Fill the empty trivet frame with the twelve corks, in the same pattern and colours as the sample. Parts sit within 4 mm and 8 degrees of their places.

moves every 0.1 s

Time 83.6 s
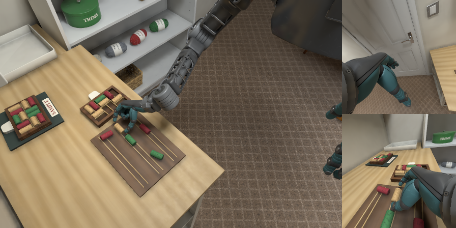C555 R448695375451574454432500573036t515512624i515583626m506544574r490540566e530658460 L566591298488599501536503593096t515512623i521394624m504394625r487393622e661574288

R496507496501501500500
R498504498t500503500i500496500
R499502499500500500500t500503500i500495499
Rt500503500i500495499
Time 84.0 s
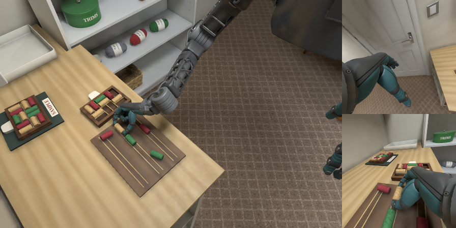C555 R448697374451574455432500574029t515516624i515577625m506544574r490540566e530659457 L566591298488599501536503593096t515512623i521394624m504394625r487393622e661574288

Rt500504500i499495500
Rt500499500i499499500
Rt500503500i500497500m500500499
R500495501t501508499i501492499m500500497r500500497
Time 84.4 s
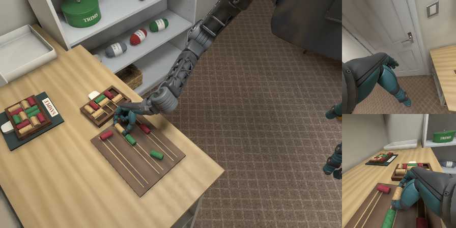C555 R448697374451574455432500574028t515517624i515576625m506544574r490540566e530659458 L566591298488599501536503593096t515512623i521394624m504394625r487393622e661574288

R500487501t501510499i501491499e495497504
R497480509t501511498i502490498m500500497r500500497e494493511
R493476521499499499500i501490498m500500497r500500497e495489522
R490479534498499498500m500500497
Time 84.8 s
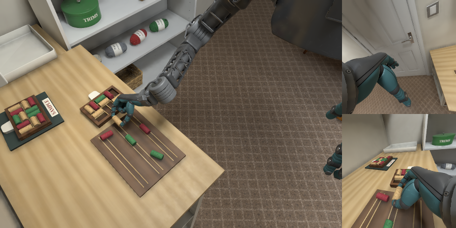C555 R446688380452574453432501573026t515518624i515575625m506544569r490540562e529656463 L566591298487599501536503593096t515512623i521394624m504394625r487393622e661573288

R488485543498498498500m500500497r500500497
R487491546498498498500
R487496548498498498500m500500497r500501497
R486499548498498498500e510479536
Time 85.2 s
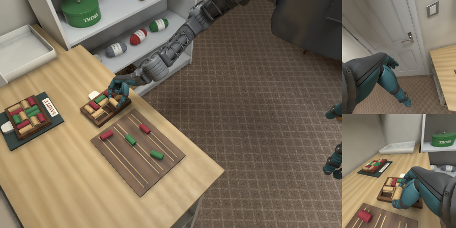C555 R441685399455574450430506571026t515518624i515575625m506544566r490541558e532649478 L566591298487599501536503593096t515512623i521394624m504394625r487393622e661574288

R486501549499498497500t500511499m500500497r500501498e510478533
R487504546499498497500e511481528
R488509541498498498500m500501498r500501499e512484522
R491514531498499498500
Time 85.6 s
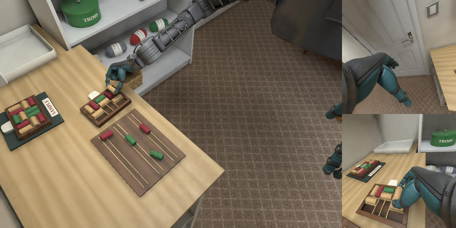C555 R436687418460574446428510568027t514518624i515575625m506544563r490542557e536641490 L566591298487599501536503593096t515512623i521394624m504394625r487393622e661574288

R495516517
R499513506500500500500r500501499
hold
R500501500500500500500
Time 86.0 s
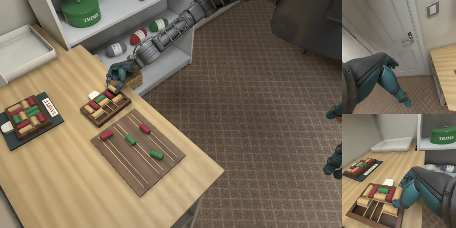C555 R436692421460574446428511568027t514518624i515575625m506545563r490543556e538640491 L566591298488599501536503593096t515512623i521394624m504394625r487393622e661574288

hold
hold
R499503500500499500500
R498506501499498500500
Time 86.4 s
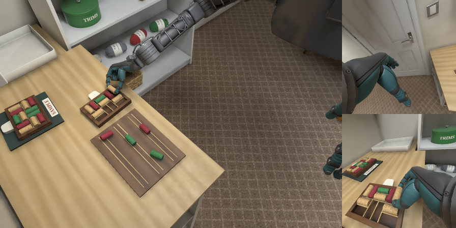C555 R435692421461574445427511567027t514518624i515575625m506545563r490543556e538640491 L566591298488599501536503593096t515512623i521394624m504394625r487393622e661574288

R499506501
R500505501500499500500
hold
hold
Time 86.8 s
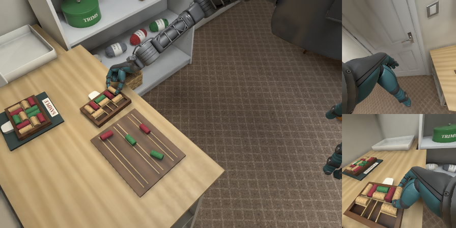C555 R435694421462574445426511566027t514518624i515575625m506545563r490543556e538640491 L566591298488599501536503593096t515512623i521394624m504394625r487393622e661574288

hold
Rt500505499i501495499
Rt500499500i500499500
Rt500498500i500502500
Rt500496500i500504500
Rt500490500i500511500m500499503r500499502
Rt500490500i500510500m500500506r500498506
